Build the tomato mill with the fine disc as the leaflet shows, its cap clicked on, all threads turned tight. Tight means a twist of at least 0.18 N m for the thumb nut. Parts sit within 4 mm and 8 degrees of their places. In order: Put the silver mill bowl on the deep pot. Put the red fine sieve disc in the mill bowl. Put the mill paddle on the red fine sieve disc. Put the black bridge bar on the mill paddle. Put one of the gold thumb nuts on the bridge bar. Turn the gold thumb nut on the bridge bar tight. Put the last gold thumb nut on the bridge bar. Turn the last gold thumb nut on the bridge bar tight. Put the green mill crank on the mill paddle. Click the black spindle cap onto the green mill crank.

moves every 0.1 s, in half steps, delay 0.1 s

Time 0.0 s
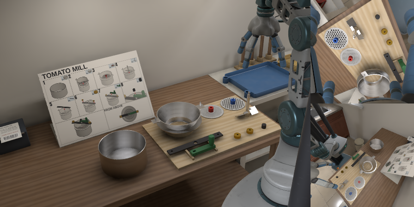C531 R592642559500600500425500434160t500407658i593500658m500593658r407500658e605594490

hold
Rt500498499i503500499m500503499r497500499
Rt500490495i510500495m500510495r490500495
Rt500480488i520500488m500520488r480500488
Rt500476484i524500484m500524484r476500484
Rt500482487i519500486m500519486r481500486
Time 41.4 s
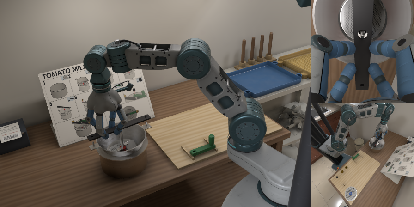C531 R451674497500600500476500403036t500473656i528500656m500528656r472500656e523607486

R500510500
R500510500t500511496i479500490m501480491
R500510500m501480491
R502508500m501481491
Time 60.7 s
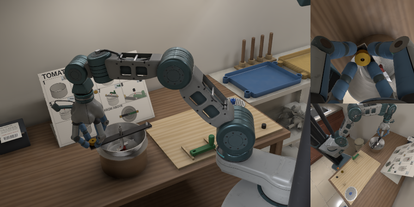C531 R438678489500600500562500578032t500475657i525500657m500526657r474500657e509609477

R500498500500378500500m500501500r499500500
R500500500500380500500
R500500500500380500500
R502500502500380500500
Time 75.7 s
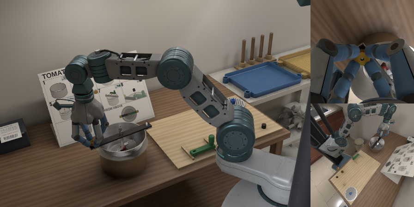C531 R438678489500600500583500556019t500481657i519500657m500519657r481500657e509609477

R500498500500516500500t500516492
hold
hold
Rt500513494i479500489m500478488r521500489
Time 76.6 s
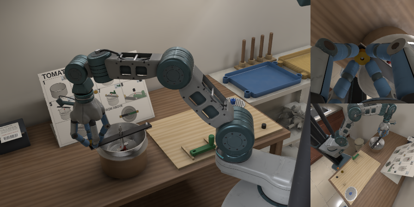C531 R438678489500600500589500545024t500479657i521500657m500521658r479500658e509609476

R502500500500390500500m500506499
R502500500500384500500i503500500m500503500r497500500
R500500500500384500500
R500500500500384500500
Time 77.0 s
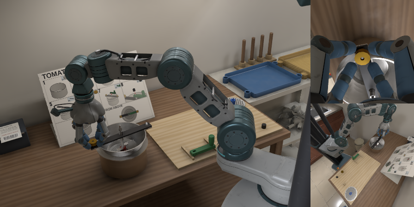C531 R438678489500600500537500593035t500473657i527500657m500527657r473500658e509610477

R500500502500384500500e503510513
R500498502500384500500
R500500502498384500500
R500500498498384500500
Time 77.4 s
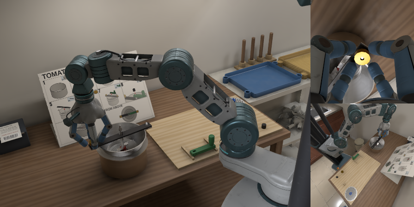C531 R438678489500600500456500590036t500473657i527500657m500528658r473500658e510611479

R502500500500384500500
R500498500500384500500
R500500500500384500500
R498502500500384500500
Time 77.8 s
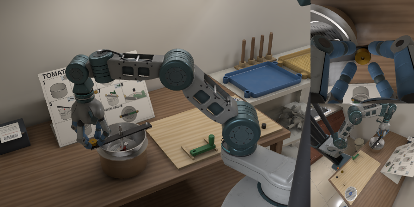C531 R438678489500600500404500527036t500473657i527500657m500528658r473500658e510613481

R500500500500384500500
R500500500500384500500
R500500500500386500500
R502500500500386500500
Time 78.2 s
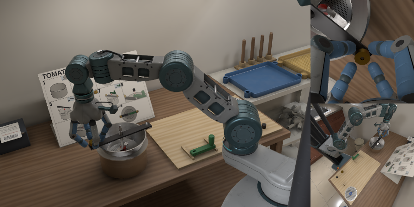C531 R438678489500600500415500447036t500473657i527500657m500528658r473500658e510614482

R500498500500384500500
R500500500500392500500
R500500500500430500500
hold
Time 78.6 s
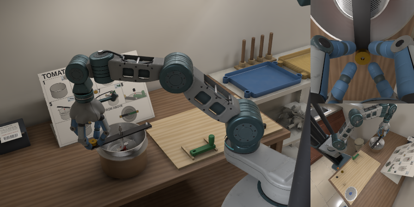C531 R438678489500600500480500402036t500473657i527500657m500528658r473500658e510616483

hold
hold
hold
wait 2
R500502500
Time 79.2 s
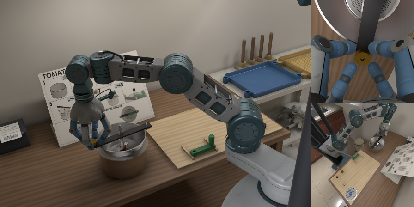C531 R438678489500600500492500400036t500473657i527500657m500528658r473500658e510617483

hold
hold
hold
Rt500505500i495500500m500494500r505500500
hold
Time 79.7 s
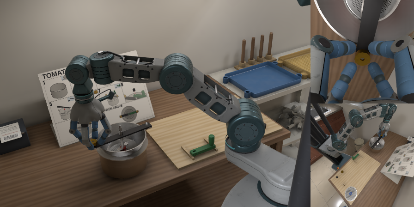C531 R438678489500600500492500400035t500473657i527500657m500527658r473500658e510617483

Rt500505500i495500500m500494500r505500500
Rt500505500i495500500m500494500r505500500
Rt500505500i495500500m500499500r505500500
Rt500503499i495500498m500494498r505500498
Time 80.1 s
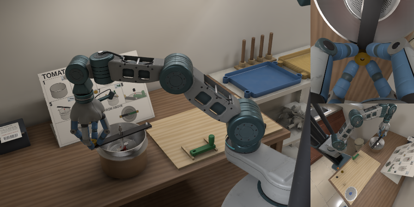C531 R438678489500600500492500400024t500479658i522500658m500522659r478500658e510617483

Rt500509495i485500492m500483491r515500492
Rt500515491i476500486m500473485r524500486
R500500500500524500500t500517490i474500484m500472483r526500484
R500498500500568500500t500516491
R500498500500602500500
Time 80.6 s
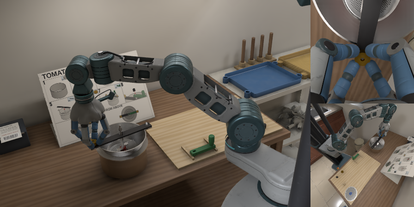C531 R438678489500600500486500401021t500481656i520500657m500520658r480500657e510617483

R500498500502614500500t500515492m500473484
R500496500502616500500
R500498500500616500500
R502498500500618500500
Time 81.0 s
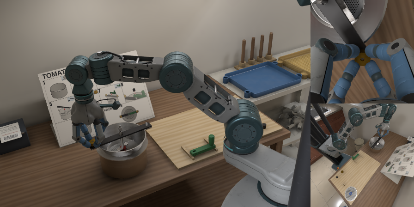C531 R438678489500600500421500439020t500481656i520500657m500520657r481500657e510615482

R502498500500618500500
R500496498500616500500
R500496500500616500500
R500498500500616500500
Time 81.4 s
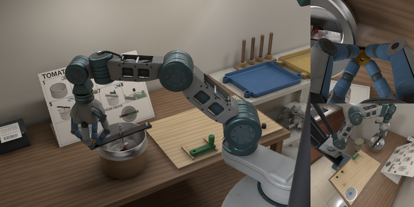C531 R438678489500600500402500519020t500481656i520500657m500520657r481500657e510614481

R500498500500616500500
R502498500500602500500
R502498500500576500500
R502498500500556500500
